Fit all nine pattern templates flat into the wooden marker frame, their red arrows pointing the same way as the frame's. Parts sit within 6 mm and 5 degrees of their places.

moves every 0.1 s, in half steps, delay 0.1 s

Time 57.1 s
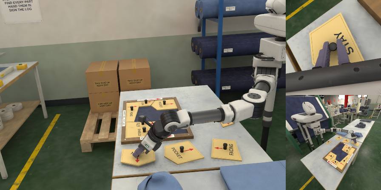C520 R481646488438575524536500593016e605604498

R507444566500472500500
R508464584500466500500
R509486595500462500500
R509496597502460501500
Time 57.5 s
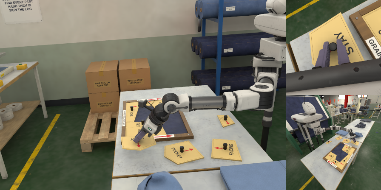C520 R482635500435575513520500598016e612592495

R509500595502458501500
R509500595502458501500
R509500595501458498500
R509500595503458499500
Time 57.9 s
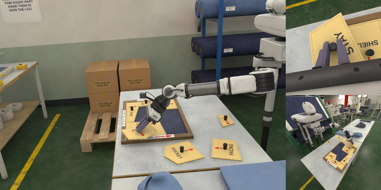C520 R484635519434575494492501600016e610577498

R508498595502458501500
R508498595500458500500
R509500595500458500500e429500555
R509500595500458500500e426516557
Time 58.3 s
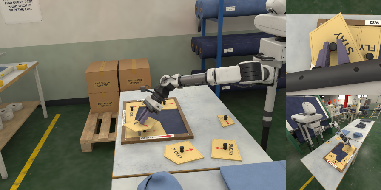C520 R486635538438575476464500593016e600571507

R509500595500458500500
R509500595500460500500
R511500596500460500500
R511500596501458498500
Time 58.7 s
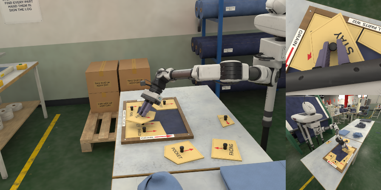C520 R488634557447575459439500579016e585573520

R511500596500458500500
R511500596500460500500
R511502596500460500500e449508611
R510506593500460500500e456510614
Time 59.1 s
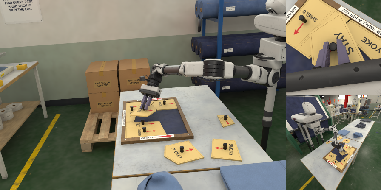C520 R491635576461575446419500559016e572575539

R510520585500464500500e462524604
R508534569500472500500
R504538543500482500500
R502534520499490502500
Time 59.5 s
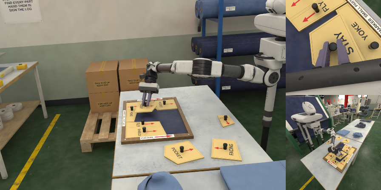C520 R493638593476575438407500537016e565579560

R499520506
R501508503
hold
hold
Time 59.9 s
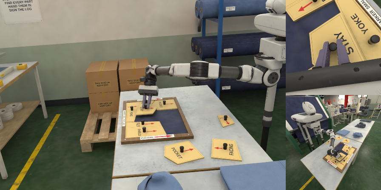C520 R494643596478575437405500533016e563583564

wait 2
R498504499
R499510497
R501516498
R500518500
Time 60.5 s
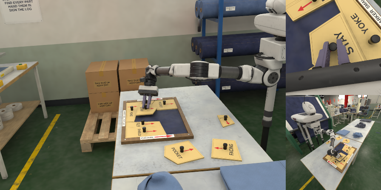C520 R493644596478575437406500533016e563583564

R497514507
R495510513
R495506511
R498506504
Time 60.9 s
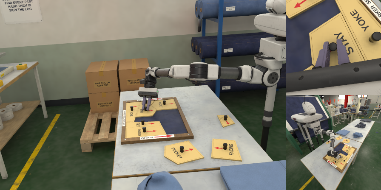C520 R493647597478575437406500533016e563585565

hold
hold
R500500500
hold
hold
hold
R499500502500500500524
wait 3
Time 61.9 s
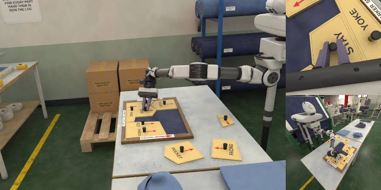C520 R493647597478574437405500533016e563585565

hold
hold
R501500498
hold
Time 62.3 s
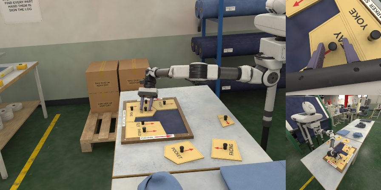C520 R493647598478575437405500533040e563585566

R501494498
R500480500
R508462492500498500500
R521448476501494498500e514456473
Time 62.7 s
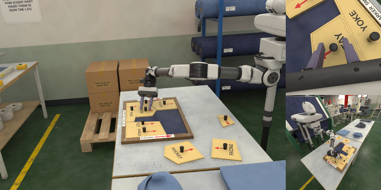C520 R493645597478574437405499533040e563584565

R539446454503490499500e520440454
R555458432503484499500e526444433
R568478418501480498500e532458420
R573492411501478498500e534474415
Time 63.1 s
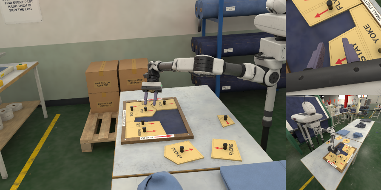C520 R501635587483575437403500525040e566574557

R575498410500478500500
R575500410502478501500
R575502410503478499500
R575502410503478499500
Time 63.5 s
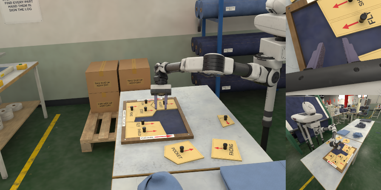C520 R516635569492576435401499511040e574569540

R575500410501478498500
R574500412501478498500
R574500412501478498500
R574500412503478499500
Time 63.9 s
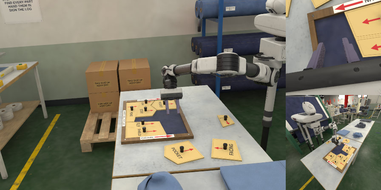C520 R531635551502577436400500496040e585566524

R574500412503478499500
R574500412501478498500
R574500414500478500500e576492443
R574500414500478500500e582506439
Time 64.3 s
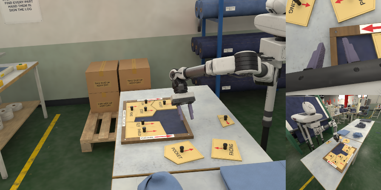C520 R545635533512577438402500481040e600562511

R574500414502478501500e584508445
R572502413503480499500
R572500413501480498500
R574502414500480500500
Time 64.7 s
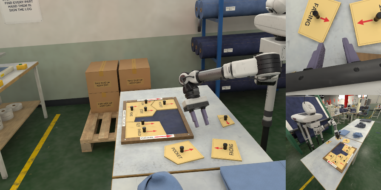C520 R560635516520578441406500467040e617563500

R570504417500480500500
R562510426502482501500
R548514442502486501500
R531520463500490500500
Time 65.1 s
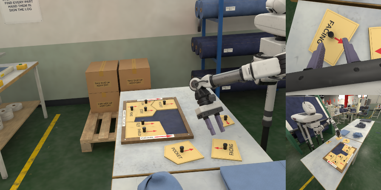C520 R573636500528579445411500455040e633561495

R518518479
R508512492
hold
R500500500
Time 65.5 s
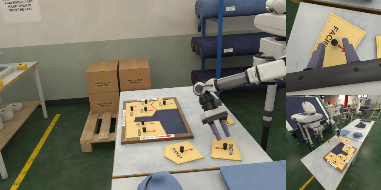C520 R576639496530579446412500452040e638563494

hold
hold
R502510494
R505522489
R509534484
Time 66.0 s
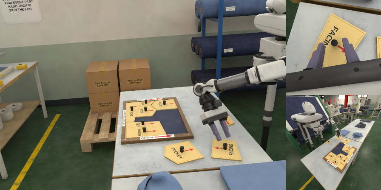C520 R577640495530579446412500452040e638563494

R508540486500498500460
R507538490
R502530494
R501518498
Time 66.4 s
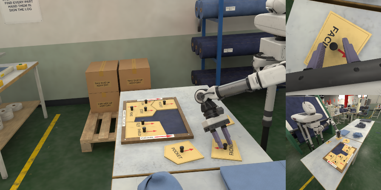C520 R578648492530578446413500451040e638567492

hold
hold
hold
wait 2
R500480500500502500500
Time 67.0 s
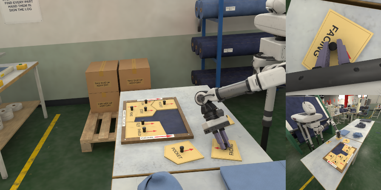C520 R578649492530579446412500452017e638568492

R497460501500504500500
R492442508500512500500e517482505
R485440515500522500500e520500498
R478450521500534500500e519502497
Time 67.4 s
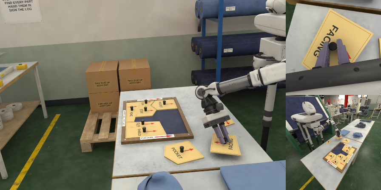C520 R577641493527579444410500457017e640565493

R473464523500538500500
R472480525500540500500
R471492527500540500500
R474498526500542500500
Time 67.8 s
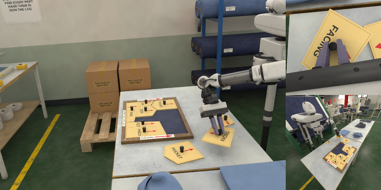C520 R572635498511579439402500482017e643564493

R471500527500542500500
R473500528500542500500e509512495
R473500528500540500500e513536484
R474500526500540500500e515536485
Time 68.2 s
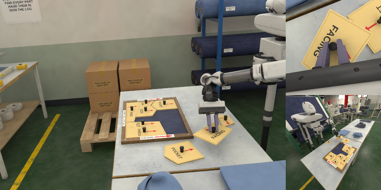C520 R566635504494579438401500511017e644564493

R472500525500540500500
R473500528500540500500
R472500529502540501500
R473500528500542500500
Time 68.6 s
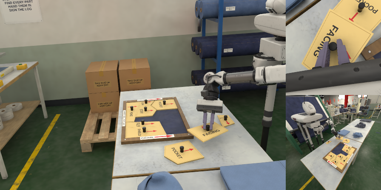C520 R561635509477579443407500538017e646569491

R473500528500542500500
R473498528500542500500
R472498529502540501500
R473500528500540500500
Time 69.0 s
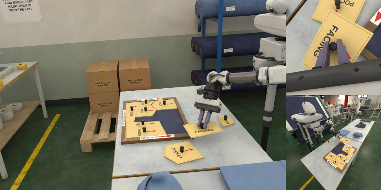C520 R555635515462579452422501563017e649570490

R473500528500540500500
R475500528500542500500
R474498530501542503500
R474500530501540503500e513506499
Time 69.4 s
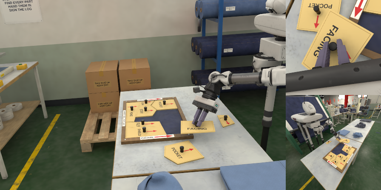C520 R550635521450579464443501582017e652572489

R474500530500540500500e510506498
R475500528500540500500e507506499
R475500528500542500500
R475500528500542500500
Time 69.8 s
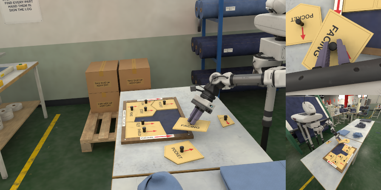C520 R545635527441579480468500595017e654574489

R475500528500540500500
R475498528500540500500
R475498528500540500500
R474498530502542501500
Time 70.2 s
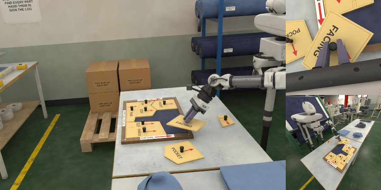C520 R540635533438579497496501600017e654575488

R474500530502542501500
R475500528500542500500
R477500529500540500500
R477500529500540500500
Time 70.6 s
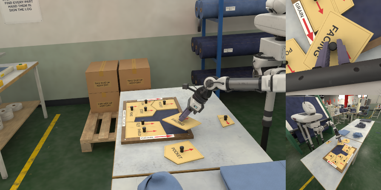C520 R535635539440579515525500597017e651578488

R477500529499540502500
R477506529499542502500
R477514529500540500500
R480522526500536500500
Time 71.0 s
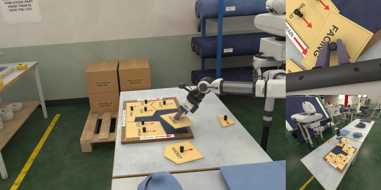C520 R530636545447578531551500586017e645584487

R482528521500530500500
R489532515500522500500
R492532508500512500500
R498520504
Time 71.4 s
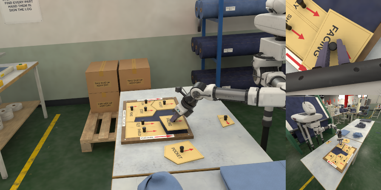C520 R527641549454579541566500575017e638592487

R500506500500502500500
hold
hold
R500500500
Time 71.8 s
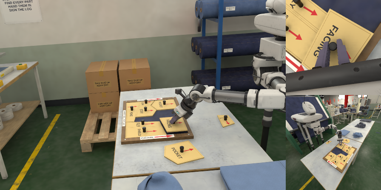C520 R527643549454579542567500574017e637594487

R500504500
R500508500499500502500
R500514500
R500516500
R502516496
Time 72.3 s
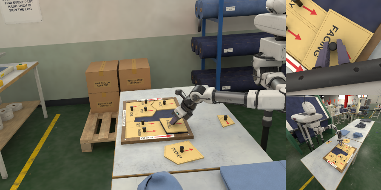C520 R527645549454578541567501574017e637595487

R506512492
R507508490
R504506495
R501506498
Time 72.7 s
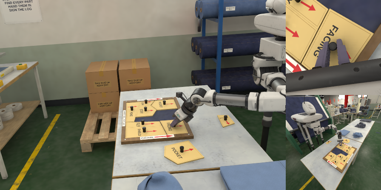C520 R528647548454578541567501574017e638597486

hold
hold
R500500500500500500500
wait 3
R500500500500500500523
hold
hold
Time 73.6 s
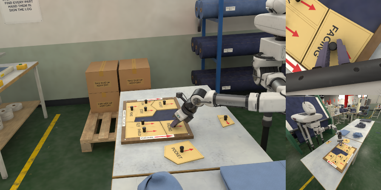C520 R528647547454578542567501574017e638597486

hold
hold
hold
R500496500
R503486499498500499500
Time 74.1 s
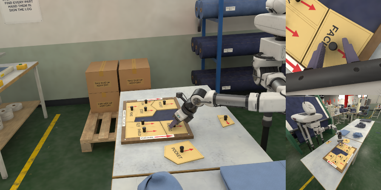C520 R528647547454578542567501574040e638597486

R503470497
R507452494
R511444489
R518444484
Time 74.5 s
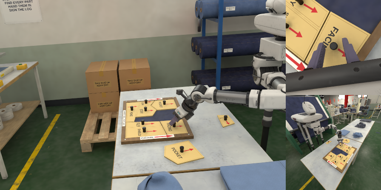C520 R528642547454579541567501574040e639594486

R524456480
R522474479
R517490486
hold
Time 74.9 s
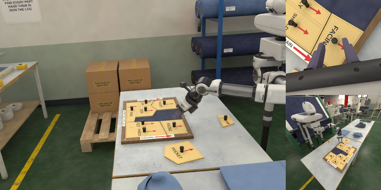C520 R532633543454579541567501574040e645590486

R503498499
R500500500
hold
hold
hold
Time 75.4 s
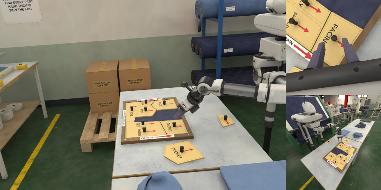C520 R533633542454579541567501574040e646591486

B499501500
B494506500
B487514500
B478524500
B471531500
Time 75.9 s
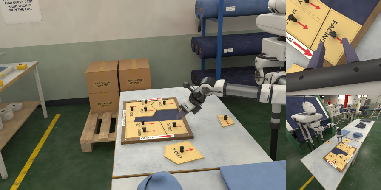C520 R536633539454579541567501574040e648591484

B466537500
B463539500
B462540501
B463539501
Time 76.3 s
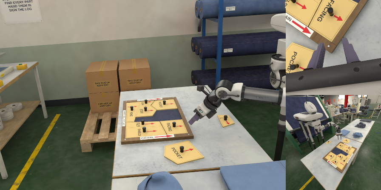C520 R551633525454579541567501574040e662591471

B466536500
B471531500
B478523500
B487514500
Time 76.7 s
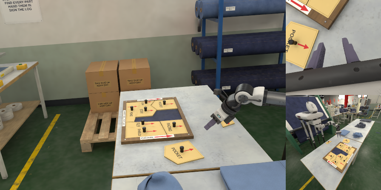C520 R565633511454578541567501574040e676591457

B495506500
hold
hold
hold
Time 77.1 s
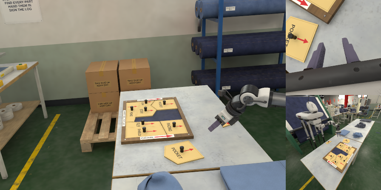C520 R567633509454579541567501574040e680591453

hold
R489500495500494500500
R478502491502488501500
R463502484501480503500
R453504478501476503500
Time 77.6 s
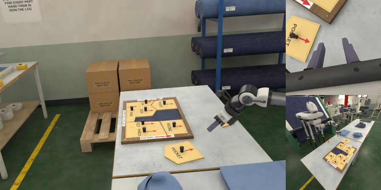C520 R565633508452578540564501577040e679590453

R442502473501470503500
R439504470503466503500
R435502468503464503500
R435506470503464503500
